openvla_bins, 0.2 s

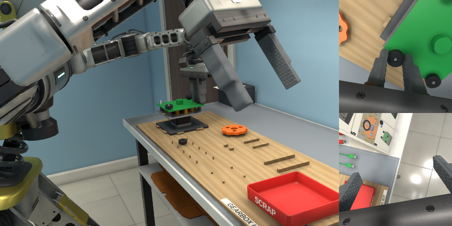R 115 -31 410, 47 87 -15, -68 25 -69, 110. L 98 -49 1152, 8 96 27, -69 -14 71, 23. Base. Camera 378, -8 -96 -27

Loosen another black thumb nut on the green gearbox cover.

128 128 128 128 128 128 255 128 128 128 121 42 104 32 128 128 128
